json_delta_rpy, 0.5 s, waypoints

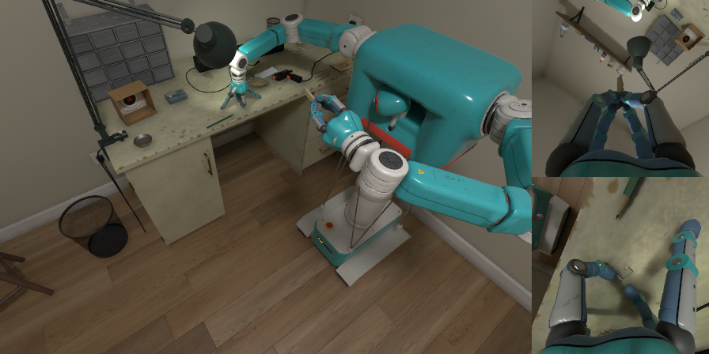R 355 -588 755, -1 0 -100, -16 -99 1, 21, tips 0 -18 112, 90 0 114, 0 17 111, -96 0 109. L 488 10 1164, -14 -99 5, 14 -7 -99, 3, tips 0 8 122, 6 0 123, 0 -9 123, -5 0 123. Camera 881 372 1540, -37 -52 -77, -82 57 1

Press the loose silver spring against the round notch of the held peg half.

{"right": {"position": {"x": -0.1, "y": -0.4, "z": -3.5}, "rotation": {"roll": 0.0, "pitch": 0.0, "yaw": -1.0}, "thumb": {"thumb_x": 0.0, "thumb_y": 0.1, "thumb_z": 0.0}, "index": {"index_x": 3.8, "index_y": 0.0, "index_z": -3.4}, "middle": {"middle_x": 0.0, "middle_y": 0.2, "middle_z": 0.5}, "ring": {"ring_x": 0.1, "ring_y": 0.0, "ring_z": -0.2}}, "left": {"position": {"x": 0.1, "y": 0.0, "z": 0.0}, "grip": 0.00, "thumb": {"thumb_x": 2.0, "thumb_y": -24.0, "thumb_z": -18.0}, "index": {"index_x": -27.0, "index_y": -4.0, "index_z": -21.0}, "middle": {"middle_x": 2.0, "middle_y": 40.0, "middle_z": -46.0}, "ring": {"ring_x": 27.0, "ring_y": -6.0, "ring_z": -22.0}}}
